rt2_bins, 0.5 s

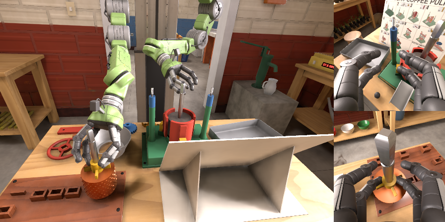R 713 -221 146, 76 -23 -60, -29 -96 0, 43, tips 19 -30 147, 18 30 146, -18 19 148, -18 -21 148. L 425 95 232, 71 54 -45, 57 -81 -8, 34, tips 18 25 147, 18 -24 147, -18 -25 147, -18 25 147. Base. Camera 1051 -90 490, -85 14 -50, 13 99 5

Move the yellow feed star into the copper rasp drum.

0 128 128 128 128 128 128 167 128 128 128 128 128 128 128 128 128 128 128 128 150 75 139 160 64 116 186 128 128 128 128 128 128 128 128 128 128 128 128 128 128 128
